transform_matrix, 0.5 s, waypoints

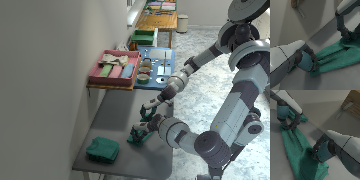R 577 6 789, 17 7 -98, 96 23 19, 1, tips 21 48 153, 30 69 154, 6 70 155. L 608 199 780, 14 -3 -99, -95 28 -15, 2, tips 22 -47 153, 30 -69 154, 6 -70 154. Base. Camera 456 1285 1892, 13 -82 -56, -99 -15 -1
right matrix: -0.238 0.955 0.174 0.577 0.971 0.230 0.069 0.006 0.026 0.185 -0.982 0.789; gripper: 0.001; thumb: 0.021 0.048 0.153; index: 0.030 0.069 0.154; middle: 0.006 0.070 0.155
left matrix: -0.283 -0.948 0.145 0.608 -0.959 0.281 -0.034 0.199 -0.008 -0.149 -0.989 0.780; gripper: 0.002; thumb: 0.022 -0.047 0.153; index: 0.030 -0.069 0.154; middle: 0.006 -0.070 0.154
base: 0.000 0.000 0.000

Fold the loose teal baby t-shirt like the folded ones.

right matrix: -0.242 0.929 0.281 0.583 0.970 0.223 0.097 0.007 0.028 0.296 -0.955 0.794; gripper: 0.015; thumb: 0.021 0.040 0.153; index: 0.030 0.075 0.155; middle: 0.006 0.076 0.154
left matrix: -0.282 -0.918 0.278 0.615 -0.959 0.273 -0.074 0.198 -0.008 -0.287 -0.958 0.784; gripper: 0.015; thumb: 0.021 -0.040 0.153; index: 0.030 -0.076 0.155; middle: 0.006 -0.075 0.155
